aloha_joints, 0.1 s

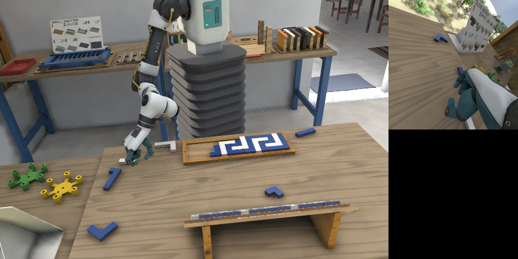R joints -1 28 98 -7 -86 75, 388 -474 869, 1 2 -100, 31 -95 -1, 16, tips 18 25 106, 17 69 108, 7 43 74, -10 40 66, -21 39 60. Torso joints 423. Base. Camera 1300 -606 1536, -80 31 -52, 40 91 -8
[-0.012, 0.489, 1.711, -0.118, -1.506, 1.317, 0.17, 0.018, 0.025, 0.106, 0.017, 0.069, 0.108, 0.007, 0.043, 0.074, -0.010, 0.040, 0.066, -0.021, 0.039, 0.060, 0.423, 0.000, 0.000, 0.000]

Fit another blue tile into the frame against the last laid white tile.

[0.085, 0.501, 1.564, -0.138, -1.618, 1.514, 0.17, 0.018, 0.025, 0.107, 0.017, 0.069, 0.108, 0.007, 0.043, 0.074, -0.010, 0.040, 0.066, -0.021, 0.039, 0.059, 0.423, 0.000, 0.000, 0.000]
